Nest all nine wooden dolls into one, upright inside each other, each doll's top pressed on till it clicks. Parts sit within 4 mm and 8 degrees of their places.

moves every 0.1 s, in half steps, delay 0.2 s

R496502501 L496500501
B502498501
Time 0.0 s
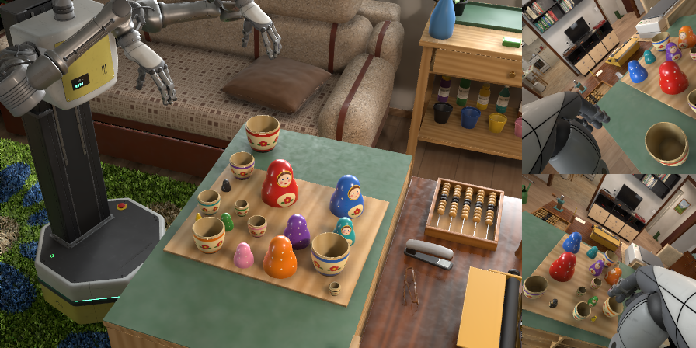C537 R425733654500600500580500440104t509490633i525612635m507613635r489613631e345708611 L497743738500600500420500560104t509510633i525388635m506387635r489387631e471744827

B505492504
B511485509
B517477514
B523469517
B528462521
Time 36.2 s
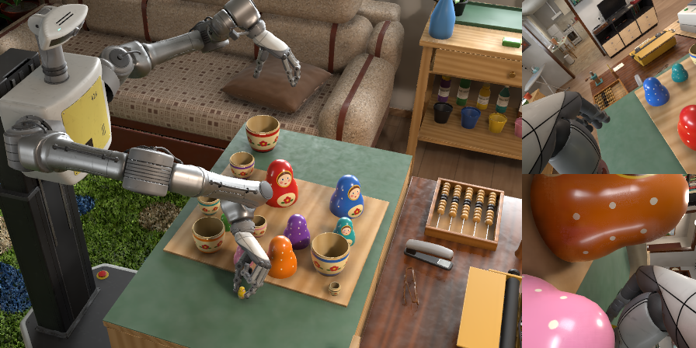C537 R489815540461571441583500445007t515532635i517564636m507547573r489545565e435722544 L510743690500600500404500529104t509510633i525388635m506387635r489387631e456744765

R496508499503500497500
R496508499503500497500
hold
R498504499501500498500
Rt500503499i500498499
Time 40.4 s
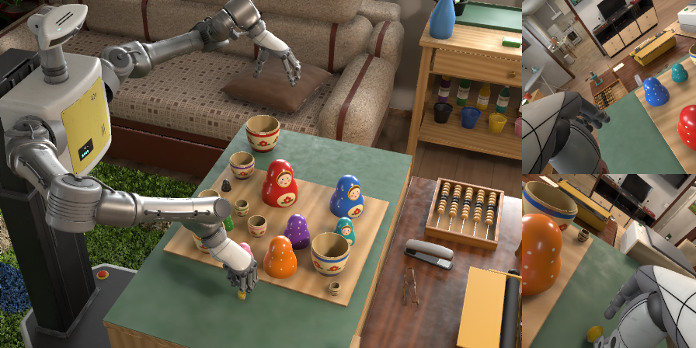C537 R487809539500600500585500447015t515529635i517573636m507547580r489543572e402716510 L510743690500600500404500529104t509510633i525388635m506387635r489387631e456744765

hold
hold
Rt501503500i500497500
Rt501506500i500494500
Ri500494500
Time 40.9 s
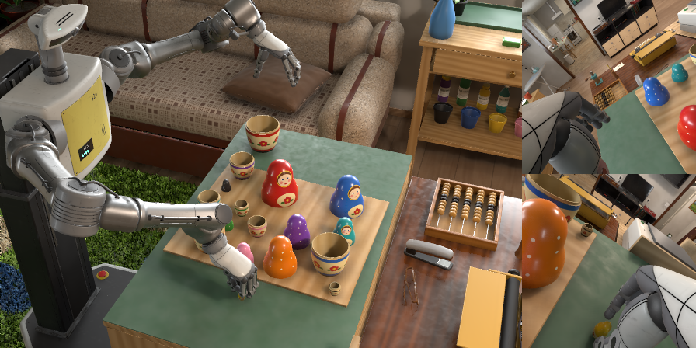C537 R487814539500600500585500447015t515529635i517573636m507547580r489543572e403719510 L510743690500600500404500529104t509510633i525388635m506387635r489387631e456744765

Rt501505500i500493500
Rt501505500i501494500
Rt501505500i501493500
Rt501504498i501495498r500500499
Rt501508497i501491496m500500497r500500497
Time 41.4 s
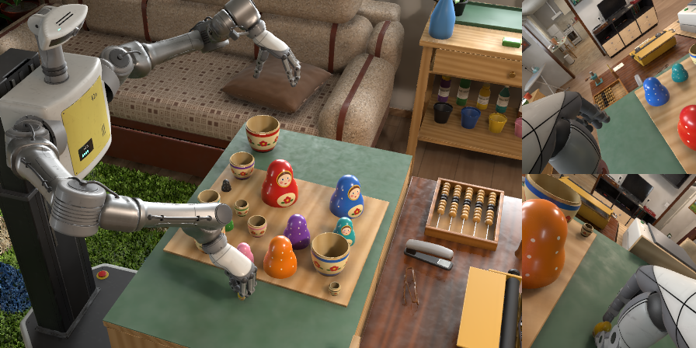C537 R487814539500600500585500447005t516535635i517565636m507547580r489543572e403719510 L510743690500600500404500529104t509510633i525388635m506387635r489387631e456744765

Rt501510497i501490496r500500497
Rt501511497m500500496r500500497
Rt501511497m500500497r500500497
Rt501510497m500500497r500500497
Rt501510497m500500497r500500497
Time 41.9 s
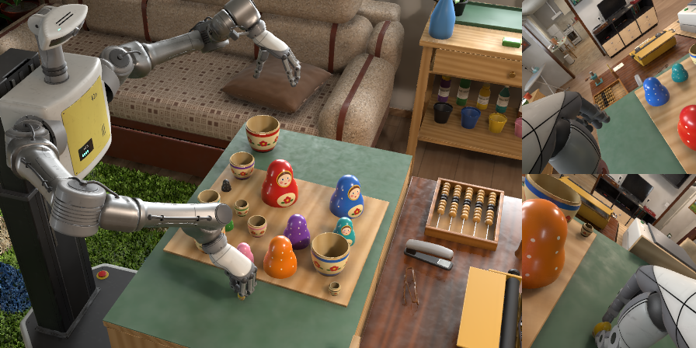C537 R487814539500600500585500447003t516536634i517564636m507548577r489543569e403719510 L510743690500600500404500529104t509510633i525388635m506387635r489387631e456744765

R498500499e506492506
R506490500t501510497m500500497r500501497
R519478500
R544474503500498500500t501510497m500500497r500501497
R571474504500496500500
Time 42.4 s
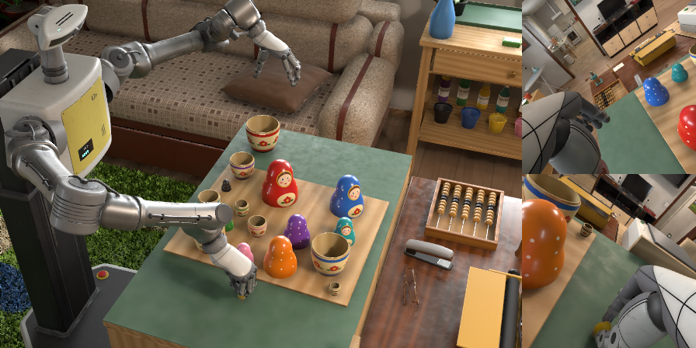C537 R488813539500600500585500447003t516536634i517564636m507548573r489544564e404717511 L510743690500600500404500529104t509510633i525388635m506387635r489387631e456744765

R592476505500496500500t501509497i502490497m500500497r500501498
R602478505500496500500
R606480506501496498500
R606480506501494498500
R605482504
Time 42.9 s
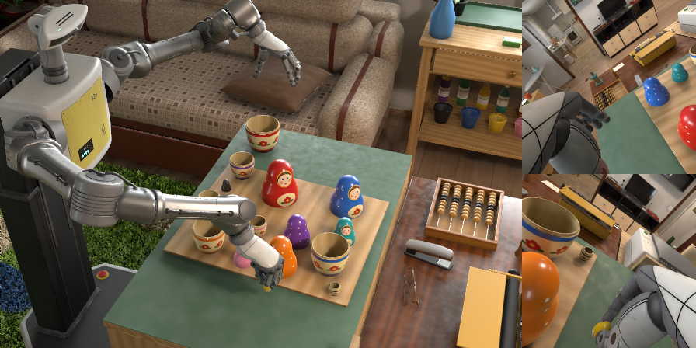C537 R507806540499600500586501449003t516536634i517564636m507548569r489545561e414719518 L510743690500600500404500529104t509510633i525388635m506387635r489387631e456744765

R605484504499496497500
R604484506499496497500
R598486505499496497500
R579494505499496496500
R554500503
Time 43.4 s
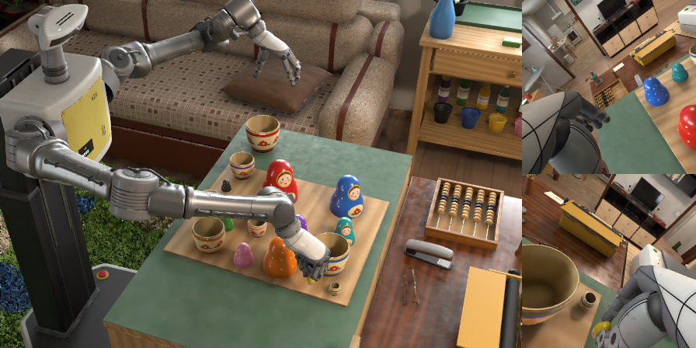C537 R535801541498600501588502453003t516536634i518564636m507548568r489546560e430729534 L510743690500600500404500529104t509510633i525388635m506387635r489387631e456744765

R526502499
R505502498499500497500
hold
hold
hold
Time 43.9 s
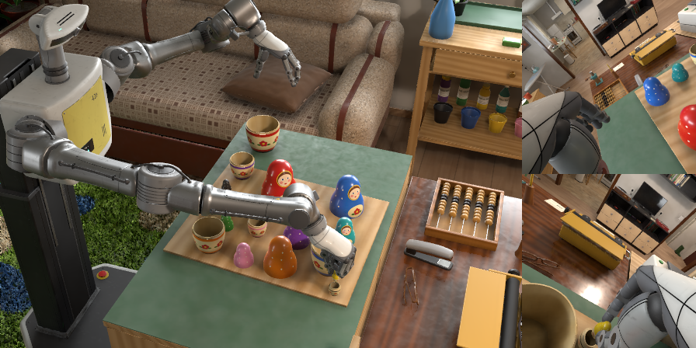C537 R548800542500600500589501455003t516536634i518564636m507548568r489546560e439737549 L510743690500600500404500529104t509510633i525388635m506387635r489387631e456744765

hold
R494500500
hold
hold
hold
